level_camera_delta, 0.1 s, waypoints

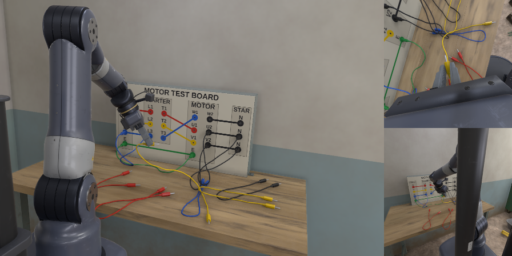R -132 319 1022, 50 86 10, 19 0 -98, 12. Base. Camera 503, 1 25 97, 100 -5 0

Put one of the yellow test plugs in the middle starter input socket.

R483472602501447498488 B500500500
